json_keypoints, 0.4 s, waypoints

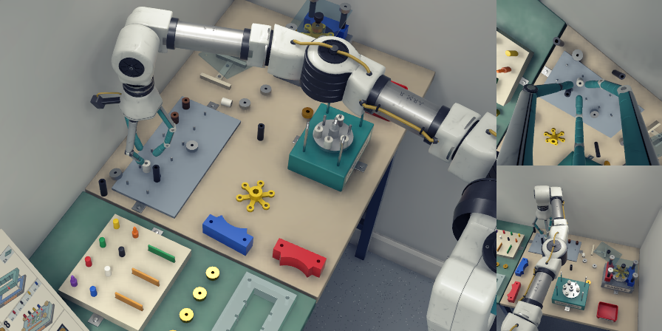R 746 -40 62, 0 0 -100, 17 -99 0, 28, tips 0 -21 199, 18 10 200, -18 10 200. Base. Camera 48 793 1439, 29 -53 -80, -85 -52 4
{"arm": {"points": [747.0, -39.9, 182.3, 742.4, -15.8, 62.4, 750.5, -63.3, 62.2], "thumb": [0.0, -20.6, 199.3], "index": [17.8, 10.0, 199.7], "middle": [-17.7, 10.1, 199.9]}, "base": [0.0, 0.0, 0.000]}

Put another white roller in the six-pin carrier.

{"arm": {"points": [747.9, -39.7, 141.5, 744.0, -16.5, 21.4, 752.1, -63.8, 21.6], "thumb": [0.0, -20.1, 200.0], "index": [17.8, 9.9, 199.7], "middle": [-17.7, 10.0, 199.9]}, "base": [-0.1, 0.0, 0.000]}
